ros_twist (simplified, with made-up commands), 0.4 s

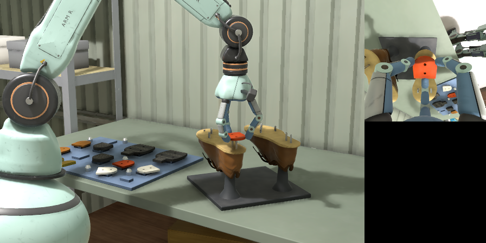R 321 -312 964, 2 1 -100, -45 89 0, 51, tips 0 -33 146, 28 16 146, -31 18 146. Base. Camera -780 -982 1295, 78 59 -23, 60 -80 -1

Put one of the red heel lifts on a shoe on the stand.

twist: {linear: {x: 0.001, y: 0.000, z: -0.028}, angular: {x: 0.00, y: 0.00, z: 0.00}}
gripper: {position: 0.036}
thumb: {thumb_x: 0.000, thumb_y: 0.000, thumb_z: 0.000}
index: {index_x: 0.000, index_y: 0.000, index_z: 0.000}
middle: {middle_x: 0.000, middle_y: 0.000, middle_z: 0.000}
cmd_vel: {linear: {x: 0.000, y: 0.000}, angular: {z: 0.000}}
